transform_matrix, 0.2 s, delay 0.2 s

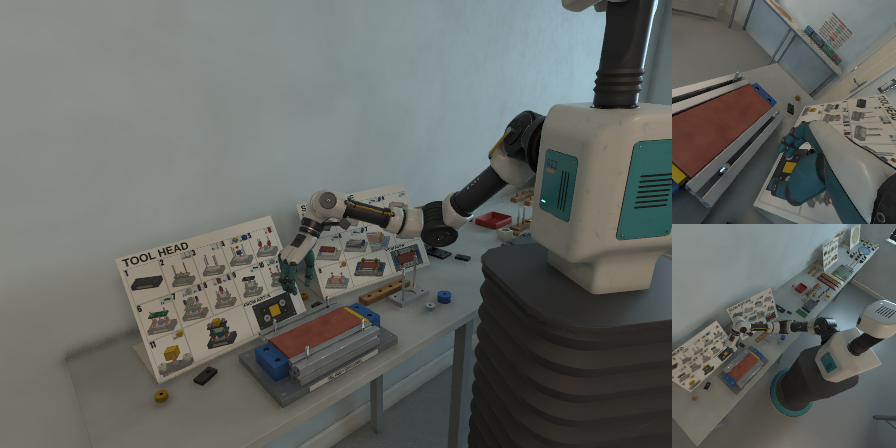R 515 -367 119, 3 3 -100, 75 66 4, 38, tips 15 20 124, 24 73 125, 6 73 125, -10 40 66, -21 39 60. Base. Camera 527 652 664, -11 -93 -35, -99 13 -4
matrix: -0.658 0.752 0.031 0.515 0.753 0.658 0.030 -0.367 0.002 0.043 -0.999 0.119; gripper: 0.038; thumb: 0.015 0.020 0.124; index: 0.024 0.073 0.125; middle: 0.006 0.073 0.125; ring: -0.010 0.040 0.066; little: -0.021 0.039 0.060
base: 0.000 0.000 0.000

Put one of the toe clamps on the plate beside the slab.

matrix: -0.642 0.767 0.019 0.468 0.767 0.641 0.020 -0.421 0.003 0.027 -1.000 0.078; index: 0.024 0.074 0.125; middle: 0.007 0.073 0.125; little: -0.021 0.039 0.059
